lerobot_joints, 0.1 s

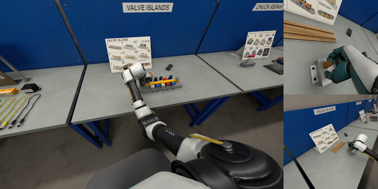R joints 42 -5 78 -32 -91 44, 607 -272 67, 1 0 -100, 64 -76 1, 28, tips 16 27 124, 26 72 126, 7 69 126, -10 40 66, -21 39 60. Torso joints 332. Base. Head -23 46. Camera 91 -34 571, 61 -27 -75, -39 -92 2
{"j1.pos": 41.6, "j2.pos": -5.0, "j3.pos": 78.4, "j4.pos": -32.5, "j5.pos": -91.2, "j6.pos": 43.9, "grip.pos": 29, "thumb_x.pos": 15.6, "thumb_y.pos": 27.4, "thumb_z.pos": 124.2, "index_x.pos": 25.8, "index_y.pos": 71.7, "index_z.pos": 126.0, "middle_x.pos": 6.6, "middle_y.pos": 69.5, "middle_z.pos": 125.8, "ring_x.pos": -9.9, "ring_y.pos": 40.3, "ring_z.pos": 65.9, "little_x.pos": -21.1, "little_y.pos": 39.0, "little_z.pos": 59.9, "t1.pos": 332.3, "forward.pos": 0.0, "left.pos": 0.0, "turn_left.pos": 0.0, "pan.pos": -23.0, "tilt.pos": 45.5}

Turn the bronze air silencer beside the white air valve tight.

{"j1.pos": 42.7, "j2.pos": -2.7, "j3.pos": 76.3, "j4.pos": -30.3, "j5.pos": -90.8, "j6.pos": 44.0, "grip.pos": 22, "thumb_x.pos": 15.9, "thumb_y.pos": 27.8, "thumb_z.pos": 124.3, "index_x.pos": 23.6, "index_y.pos": 64.8, "index_z.pos": 124.9, "middle_x.pos": 5.7, "middle_y.pos": 61.5, "middle_z.pos": 123.3, "ring_x.pos": -10.2, "ring_y.pos": 39.8, "ring_z.pos": 65.7, "little_x.pos": -21.2, "little_y.pos": 39.2, "little_z.pos": 59.5, "t1.pos": 332.3, "forward.pos": -0.1, "left.pos": 0.1, "turn_left.pos": 0.0, "pan.pos": -23.0, "tilt.pos": 45.5}
